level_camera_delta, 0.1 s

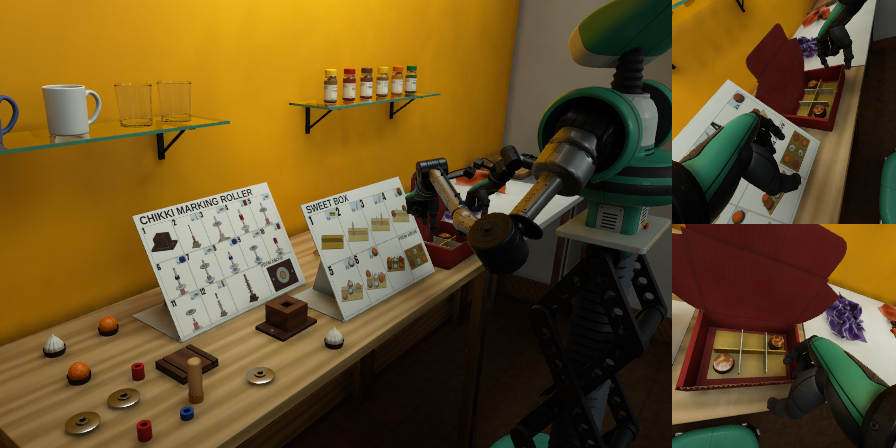R 447 534 1668, -9 98 -20, -41 15 90, 38, tips 14 10 124, 15 84 125, 6 43 74, -10 40 66, -22 39 59. L 265 488 1451, 12 99 8, 12 6 -99, 38, tips 15 -10 124, 15 -84 126, 6 -43 74, -10 -41 66, -22 -39 59. Base. Camera 660, 1 32 95, 100 -3 0

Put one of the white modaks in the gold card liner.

R499499498500500500499t500500500i500500500m500500499r500500500l500500500 L499500498500500500501t500500500i500500500m500500500r500500500l500500499 B500515496
